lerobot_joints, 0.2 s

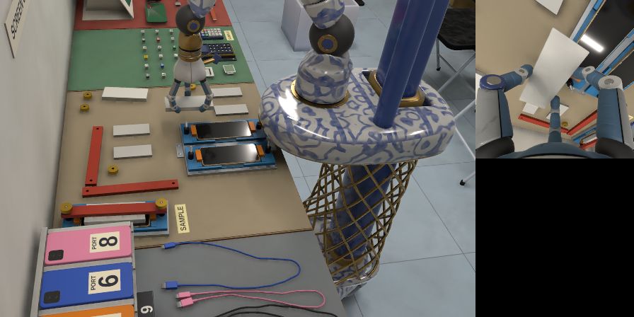R joints 30 27 21 128 -20 27 -82, 408 -72 84, 1 0 -100, 2 100 0, 66, tips 0 -46 147, 33 20 146, -33 20 146. Torso joints 580. Base. Camera 545 1066 892, -19 -73 -66, -98 19 7
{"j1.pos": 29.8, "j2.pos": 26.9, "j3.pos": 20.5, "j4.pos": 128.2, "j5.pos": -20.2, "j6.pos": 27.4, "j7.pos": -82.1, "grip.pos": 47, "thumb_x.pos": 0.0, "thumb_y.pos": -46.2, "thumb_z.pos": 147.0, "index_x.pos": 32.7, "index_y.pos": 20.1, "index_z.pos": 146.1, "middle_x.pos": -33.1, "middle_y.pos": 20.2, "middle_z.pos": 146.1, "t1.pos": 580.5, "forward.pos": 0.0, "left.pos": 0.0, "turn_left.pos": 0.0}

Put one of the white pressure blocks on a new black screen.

{"j1.pos": 31.4, "j2.pos": 21.7, "j3.pos": 22.8, "j4.pos": 136.0, "j5.pos": -18.5, "j6.pos": 25.1, "j7.pos": -83.0, "grip.pos": 36, "thumb_x.pos": 0.0, "thumb_y.pos": -33.6, "thumb_z.pos": 145.2, "index_x.pos": 30.4, "index_y.pos": 11.4, "index_z.pos": 144.9, "middle_x.pos": -31.1, "middle_y.pos": 12.2, "middle_z.pos": 145.0, "t1.pos": 580.4, "forward.pos": 0.2, "left.pos": 0.2, "turn_left.pos": 0.0}
